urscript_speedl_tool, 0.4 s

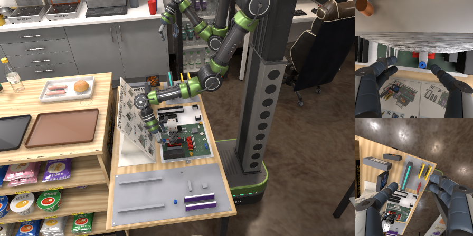R -81 723 1608, 0 100 0, 86 0 51, 65, tips 0 -42 145, 12 40 146, -12 40 146. L -121 1011 1025, 34 92 20, 11 17 -98, 69, tips 0 44 145, 12 -43 147, -12 -42 147. Base. Camera 1068, -3 65 76, 100 4 0

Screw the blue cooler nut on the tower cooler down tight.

speedl(in_tool([0.000, -0.001, 0.000, 0.00, 0.00, 0.00]), a=5) # right
rq_move(123) # right
set_thumb([0.000, 0.000, 0.000]) # right
set_index([0.000, 0.000, 0.000]) # right
set_middle([0.000, 0.000, 0.000]) # right
speedl(in_tool([0.009, 0.017, -0.001, 0.00, -0.02, -0.08]), a=5) # left
rq_move(183) # left
set_thumb([0.000, -0.042, 0.000]) # left
set_index([0.000, 0.041, 0.000]) # left
set_middle([0.000, 0.041, 0.000]) # left
set_base([0.000, 0.000, 0.000])
